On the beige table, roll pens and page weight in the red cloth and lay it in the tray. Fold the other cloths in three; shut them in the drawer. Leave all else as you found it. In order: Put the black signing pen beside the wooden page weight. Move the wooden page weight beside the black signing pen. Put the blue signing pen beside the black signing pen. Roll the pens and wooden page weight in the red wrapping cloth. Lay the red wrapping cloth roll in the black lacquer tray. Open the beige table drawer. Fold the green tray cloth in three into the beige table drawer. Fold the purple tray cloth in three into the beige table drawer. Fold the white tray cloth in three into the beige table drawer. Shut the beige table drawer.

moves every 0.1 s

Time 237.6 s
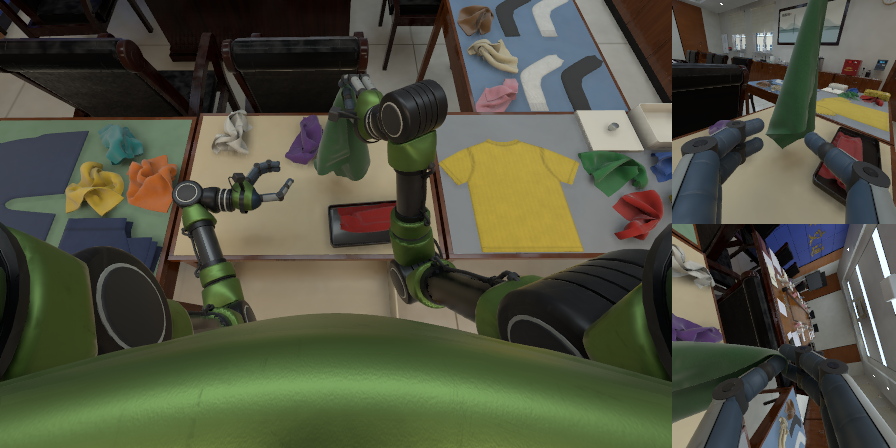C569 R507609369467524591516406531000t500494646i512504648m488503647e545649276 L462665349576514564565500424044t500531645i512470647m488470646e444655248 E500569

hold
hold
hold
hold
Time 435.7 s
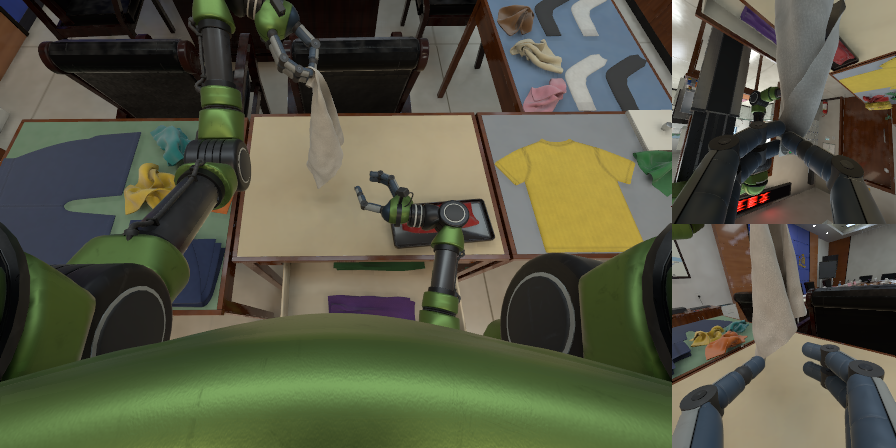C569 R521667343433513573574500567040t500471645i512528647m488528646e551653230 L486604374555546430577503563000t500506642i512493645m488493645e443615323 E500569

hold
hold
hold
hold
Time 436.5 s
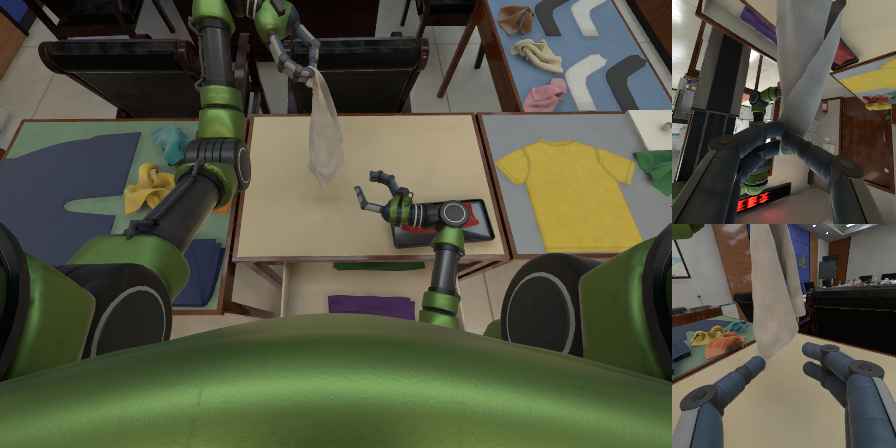C569 R522667343433513573574500567040t500471645i512528647m488528646e551653230 L486604374555546430577503563000t500506642i512493645m488493645e443615323 E500569

hold
hold
hold
hold
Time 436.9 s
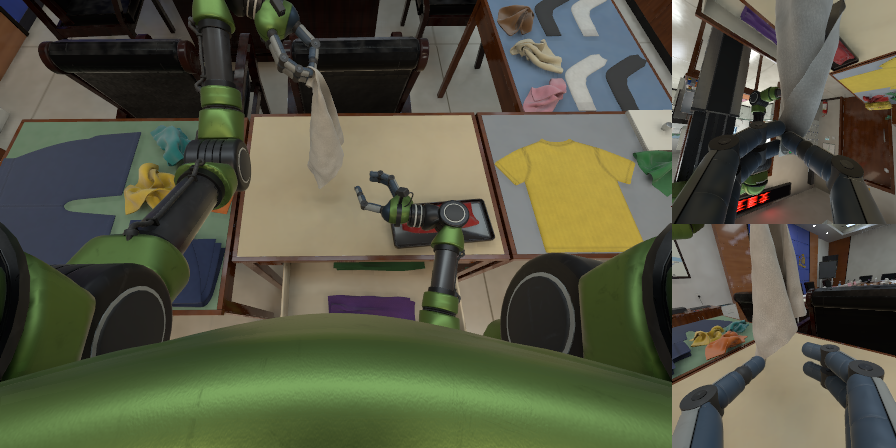C569 R522667343433513573574500567040t500471645i512528647m488528646e551653230 L486604374555546430577503563000t500506642i512493645m488493645e443615323 E500569

hold
hold
hold
hold
hold
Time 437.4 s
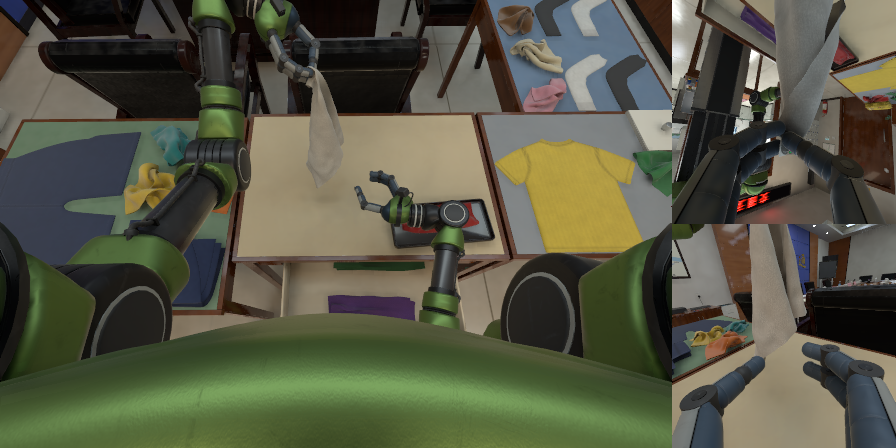C569 R522667343433513573574500567040t500471645i512528647m488528646e551653230 L486604374555546430577503563000t500506642i512493645m488493645e443615323 E500569

R506498510500499500500
R511498521501497501500
R515497531501496501500
R516498534501496501500
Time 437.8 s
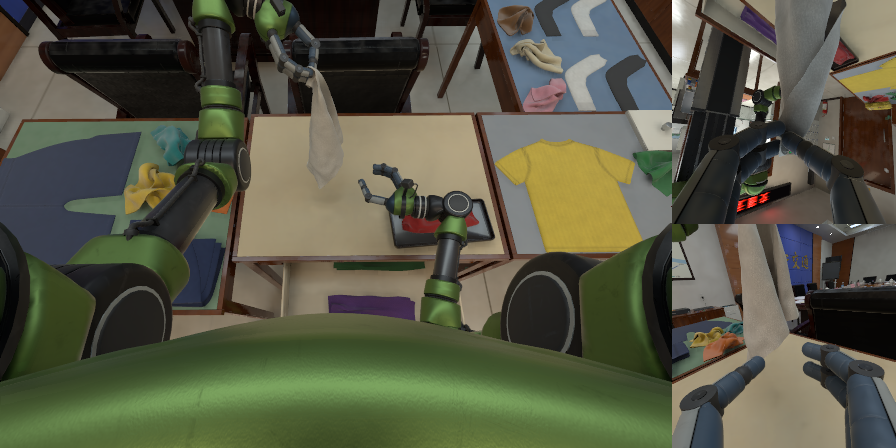C569 R525667350431512571572500570040t500471645i512528647m488528646e553654238 L486604374555546430577503563000t500506642i512493645m488493645e443615324 E500569

R516497535501496501500
R514497535501496501500
R511498534502496501500
R507499534502496501500
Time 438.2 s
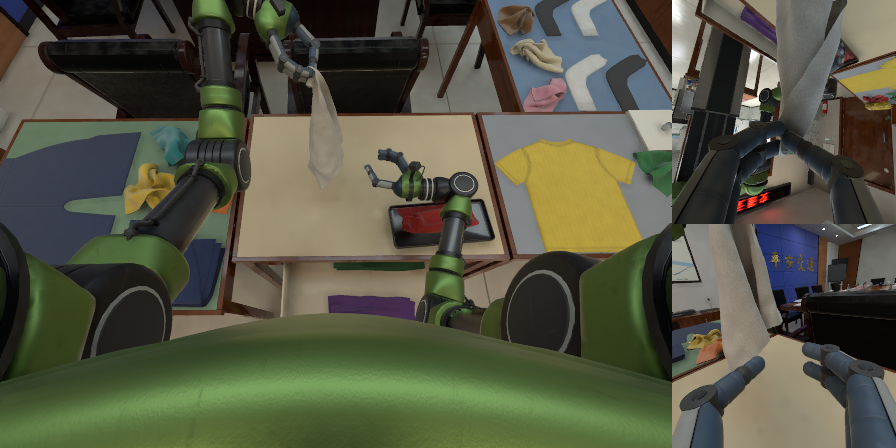C569 R529666362427510568568500573040t500471645i512528647m488528646e557654252 L486604374555546430577503563000t500506642i512493645m488493645e443615323 E500569

R503500534502496502500
R500501534501496502500
R499501533501496502500
R499501533501496501500
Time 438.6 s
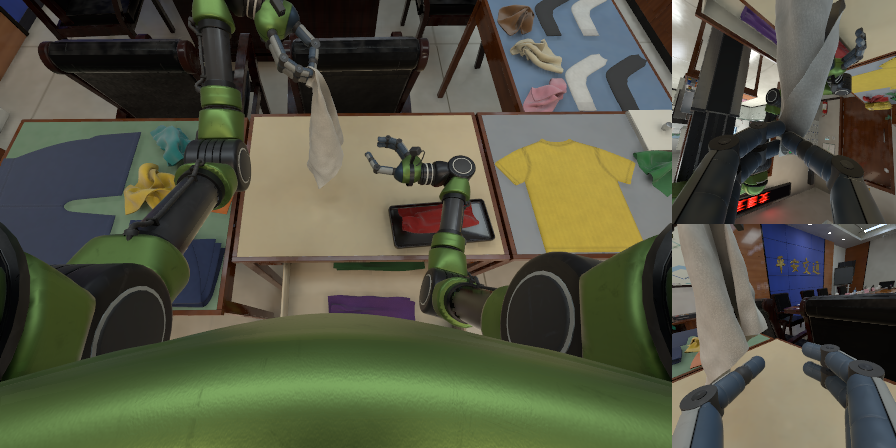C569 R529667373424507564565500576040t500471645i512528647m488528646e560653266 L486604374555546430577503563000t500506642i512493645m488493645e443615323 E500569

R499501533502496501500
R499501531501496501500
R499500522501497501500
hold
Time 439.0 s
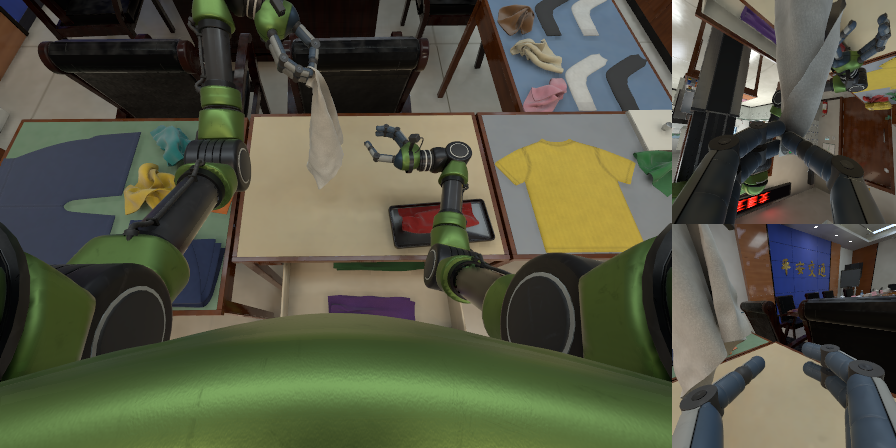C569 R529667382421505561561500579040t500471645i512528647m488528646e563649278 L486604374555546430577503563000t500506642i512493645m488493645e443615323 E500569

hold
hold
hold
hold
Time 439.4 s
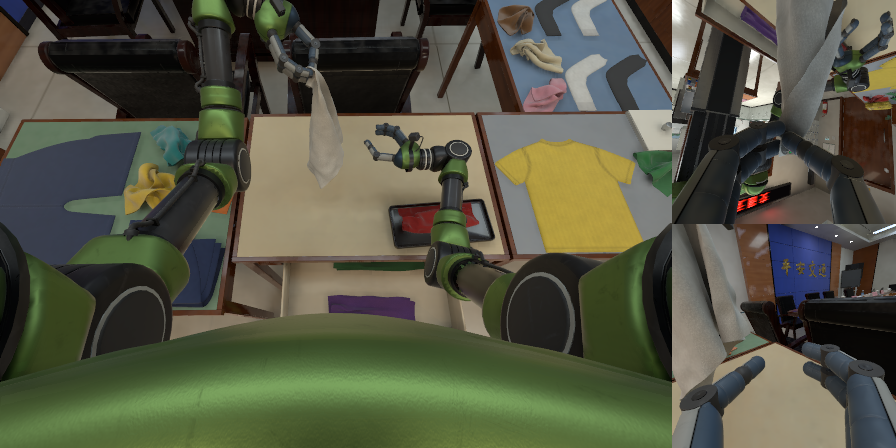C569 R529667383421505561561500579040t500471645i512528647m488528646e563648280 L486604374555546430577503563000t500506642i512493645m488493645e443615323 E500569

hold
R509498495500504496500 L500500498500496500500
R519496491499507492500 L500500495500491500500
R527495486499510490500 L501500493500488500500
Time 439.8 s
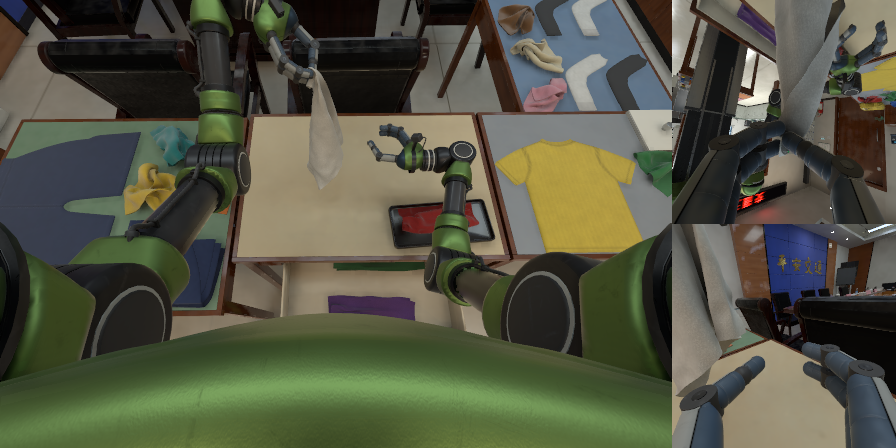C569 R533667381424509565565497576040t500471645i512528647m488528646e563649277 L486604373559546433574503567000t500506642i512493645m488493645e443617321 E500569

R529494485499511489500 L501499492500486500500
R529494485499512488500 L501499493500486500500
R529494486499512488500 L501500494500486500500
R527495486499512488500 L501500494500486500500
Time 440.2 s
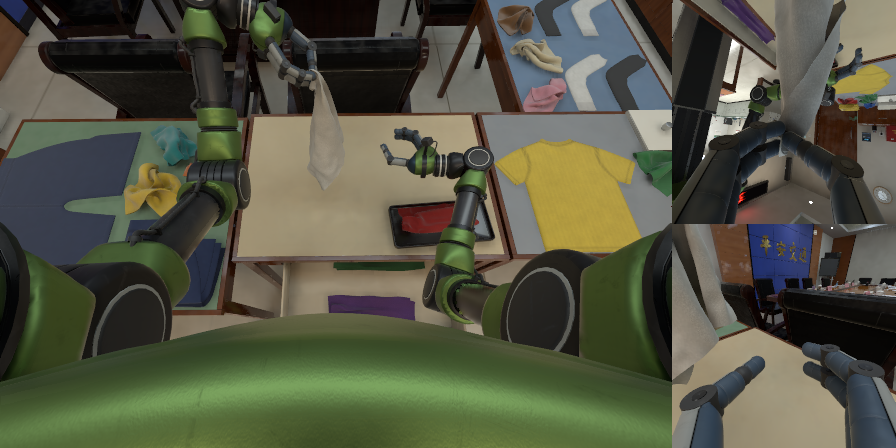C569 R543665377435520574573489567040t500471645i512528647m488528646e562652268 L487605372569546444562503578000t500506642i512493645m488493645e441623317 E500569

R525496487499511488500 L501500494500486499500
R520496489501508484500 L501500493500486499500
R516497490503504480500 L501500493500486499500
R511497492504501477500 L501500493500486500500
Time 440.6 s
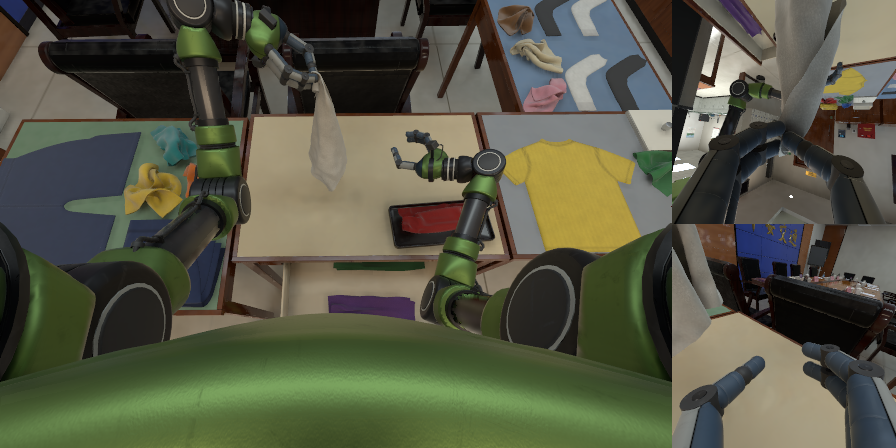C569 R549665374446530579575474561040t500471645i512528647m488528646e561653261 L488605370577545455549503587000t500506642i512493645m488493645e440629311 E500569

R508499493504499476500 L501500493500487500500
R506499494504499475500 L502500493500486500500
R505499494505498475500 L503500493500486500500
R505499493505498475500 L504501491500485500500
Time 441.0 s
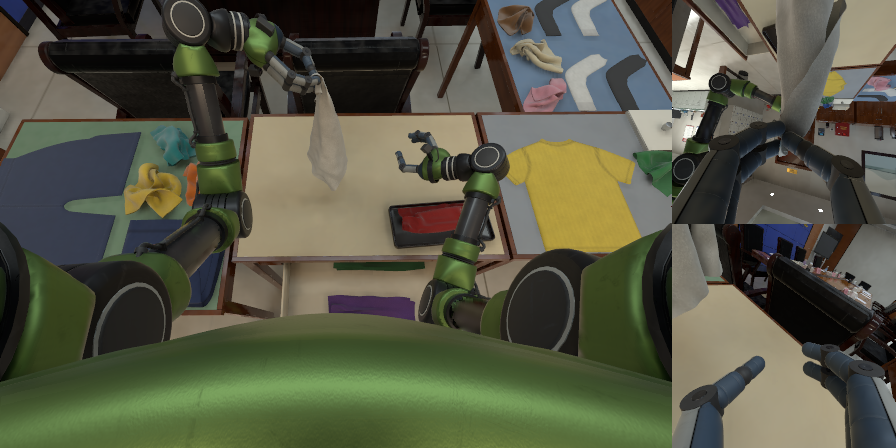C569 R552665372455539580564451560040t500471645i512528647m488528646e560654259 L488605369583545468534503594000t500506642i512493645m488493645e440634305 E500569

R505499493505499475500 L506501490500485500500
R505499493505499475500 L507502489500484500500
R505499494505499475500 L508503489500484500500
R504499494505499475500 L509503489500484500500
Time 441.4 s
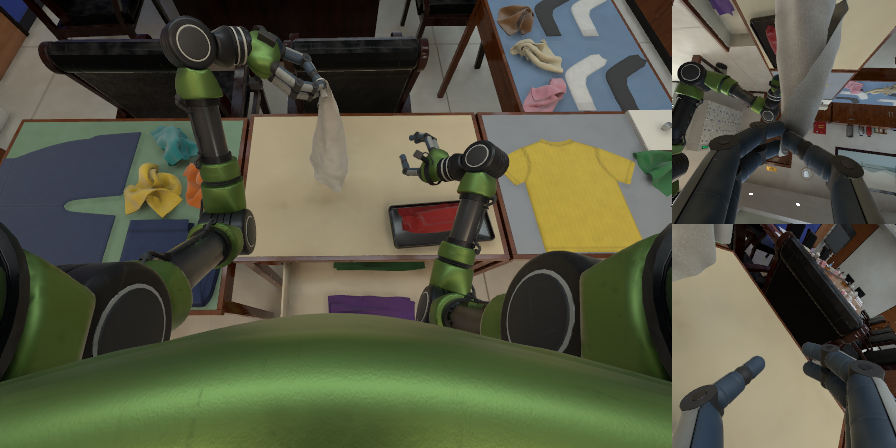C569 R554665371466546582546432557040t500471645i512528647m488528646e558654256 L491606366587546484517503599000t500506642i512493645m488493645e442640298 E500569

R505499494505499475500 L509503489500484500500
R504500493504499475500 L509503489500484500500
R505500493504499475500 L509503488500483500500
R505500494505499475500 L509503488500483500500
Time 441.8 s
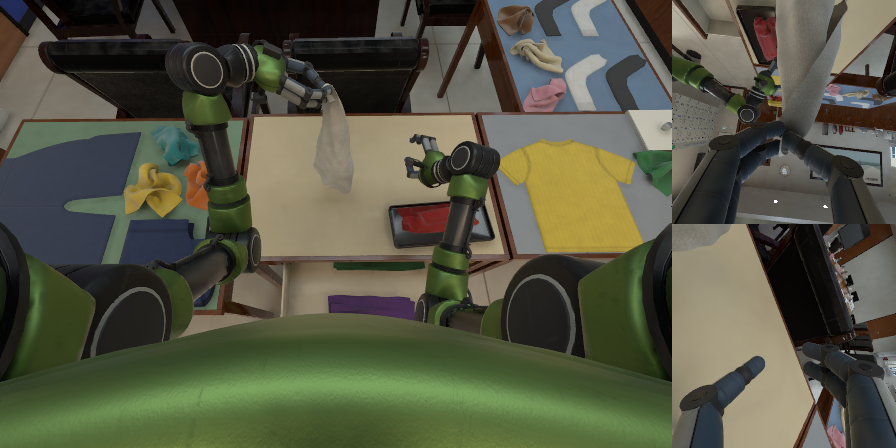C569 R556665369479550584524419554040t500471645i512528647m488528646e556654253 L494607364589546500498503600000t500506642i512493645m488493645e444645289 E500569

R505500494505499475500 L510503488500483500500
R505500494505499475500 L510503489500484500500
R504499493505498475500 L510503489500484499500
R504500493505499475500 L509503489500484500500
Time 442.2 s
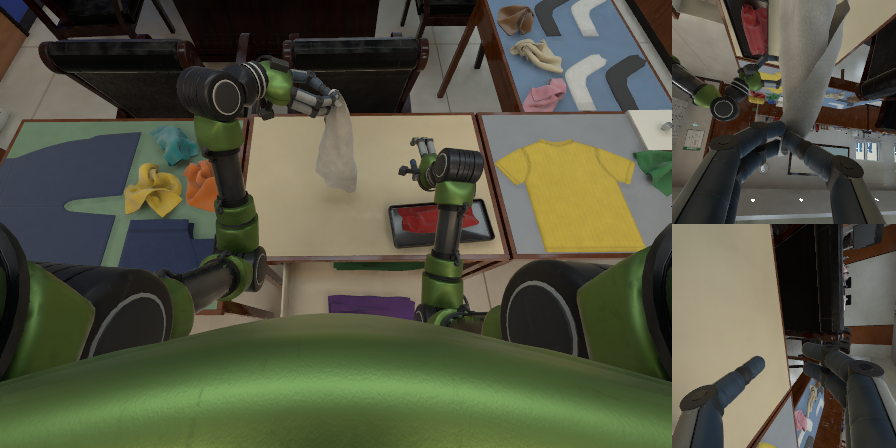C569 R558665367491549587499413549040t500471645i512528647m488528646e555655248 L497609361587546517479504598000t500506642i512493645m488493645e447649280 E500569

R504500493504498476500 L509504488500484500500
R504500493500495478500 L508504488501485500500
R505499493496490479500 L508505489501487500500
R505499493493488481500 L507505490500489500500
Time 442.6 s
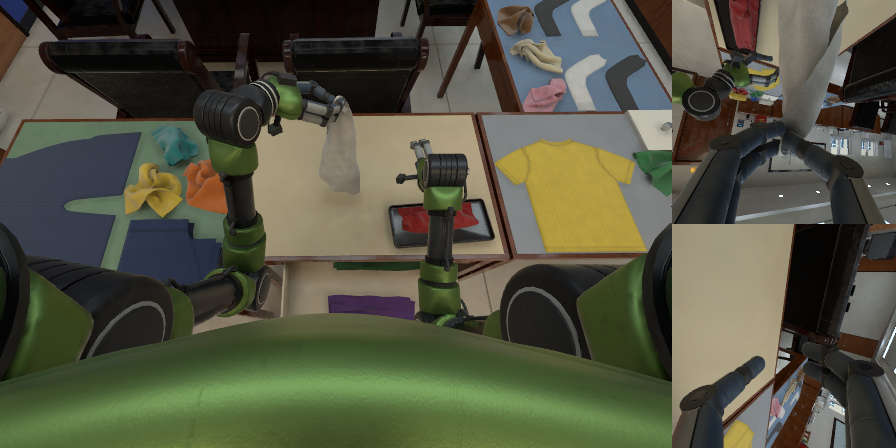C569 R559666366498551586474417548040t500471645i512528647m488528646e555655246 L500610358583545531463503593000t500506642i512493645m488493645e449651272 E500569

R504500492491486481500 L507506490500490500500
R504500492491486482500 L506506490500490500500
R503500492491486482500 L506506489500490500500
R504500492490486482500 L506506489500490500500
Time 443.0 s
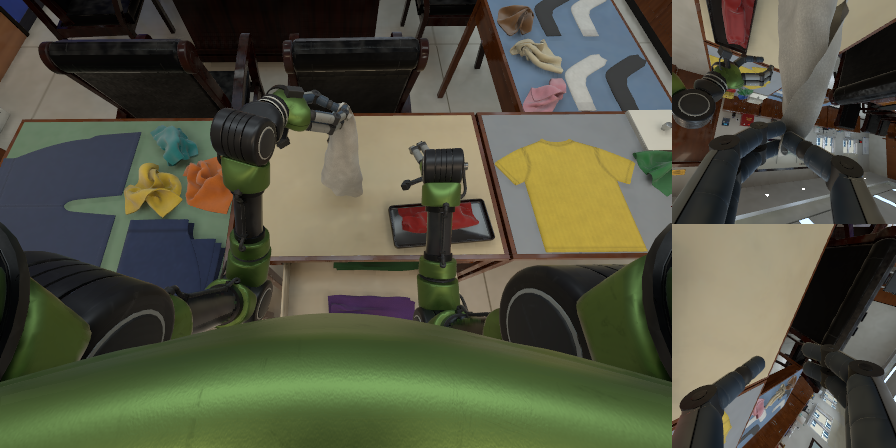C569 R560666363496560580449430550040t500471645i512528647m488528646e555655248 L502612355579546541453503588000t500506642i512493645m488493645e450653265 E500569

R503500492490486482500 L506506489500490500500
R504500492490486482500 L506507490500490500500i500506498
R503500493491486482500 L507506490500490500500
R503500493491486481500 L507506490500490500500
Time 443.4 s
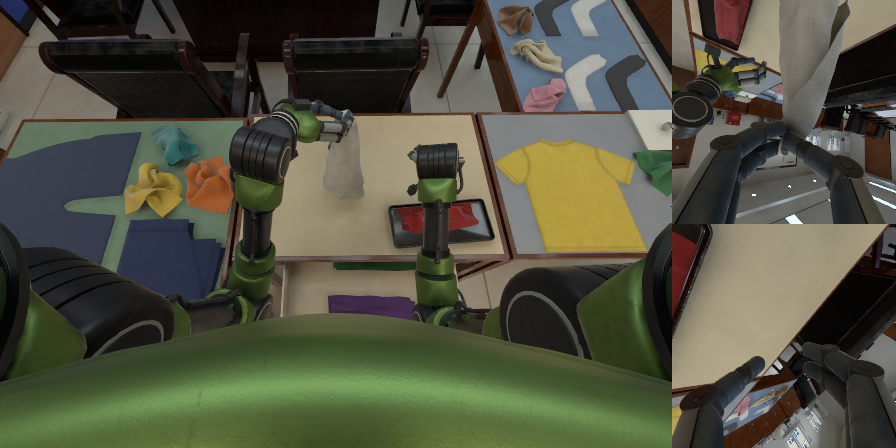C569 R562666361497569572429448547040t500471645i512528647m488528646e555655250 L504615352574546549443503582000t500506642i512494645m488493645e450654259 E500569

R503500493491487482500 L506506490500490500500
R502500494494491487500 L504504492m500507497
hold
hold
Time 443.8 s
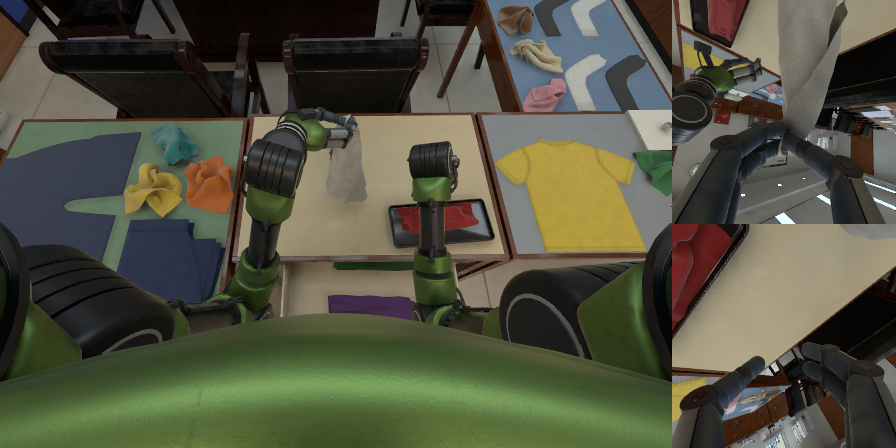C569 R563667359500574567418461542040t500471645i512528647m488528646e555655251 L505616351570546555437503578000t500506642i512494645m488493645e449654256 E500569

R500499499
hold
hold
hold
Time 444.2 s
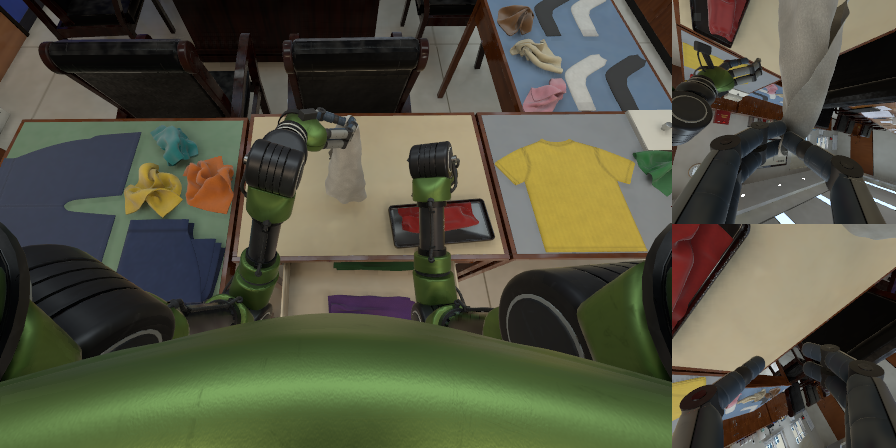C569 R563667359500574567418461542040t500471645i512528647m488528646e555655251 L505616351570546555437504578000t500506642i512494645m488493645e449654256 E500569

hold
hold
hold
L495507499500499501500
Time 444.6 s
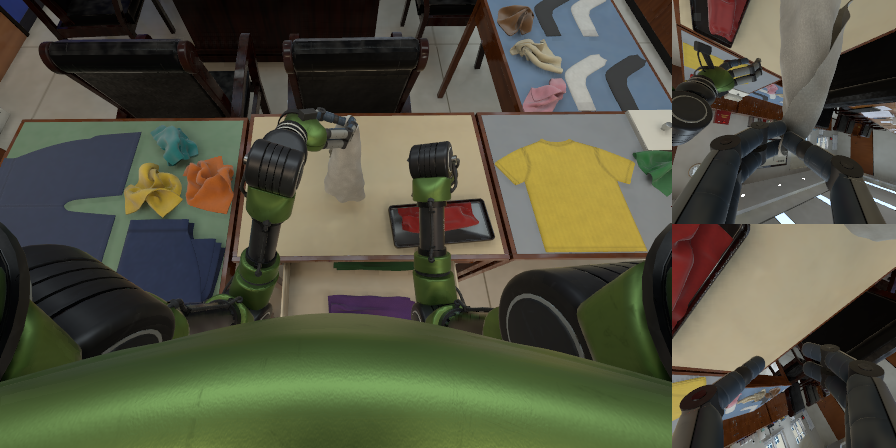C569 R563667359500574567418461542040t500471645i512528647m488528646e555655251 L505616351570546555437503578000t500506642i512494645m488493645e449654256 E500569

L491514498
L487521498499500502500
L484522497498500502500
L481525498497500503500
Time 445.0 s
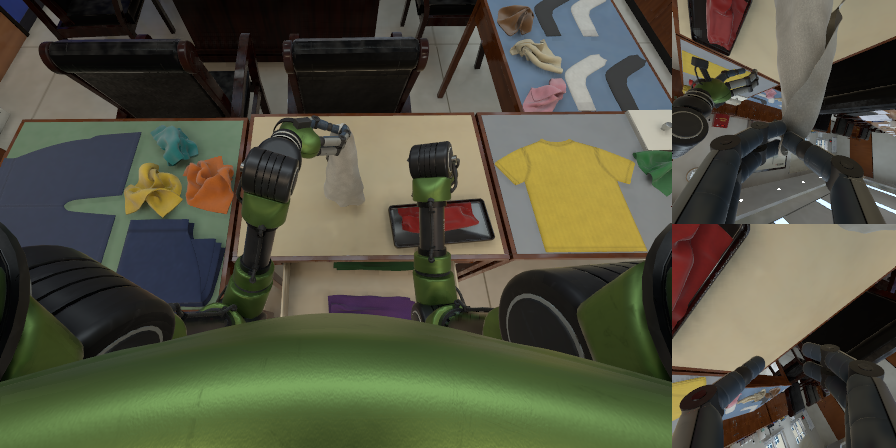C569 R563667359500574567418461542040t500471645i512528647m488528646e555655251 L501623350569548554437503577000t500506642i512494645m488493645e447655251 E500569

L479526498497499504500
L477528498496498505500
L476529498496498506500
L475530498495498506500
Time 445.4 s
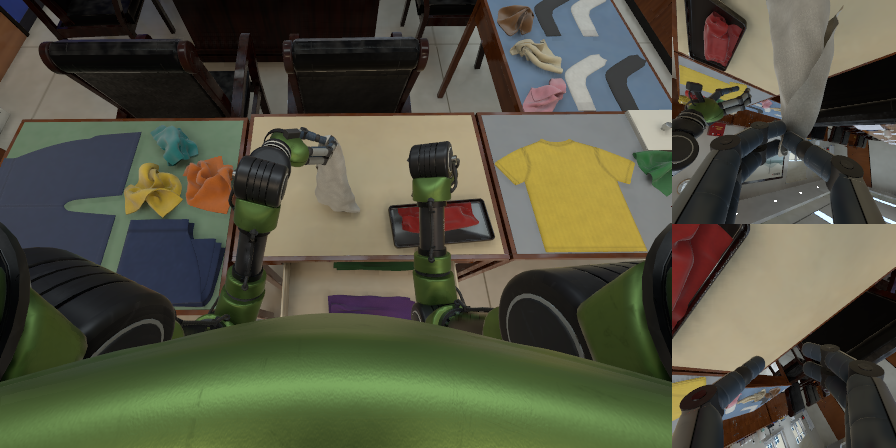C569 R563667359500574567418461542040t500471645i512528647m488528646e555655251 L493632350565554553435503576000t500506642i512494645m488493645e444655245 E500569

L475530497495498506500
L474530498496498505500
L474530498496498505500
L475530498496498505500
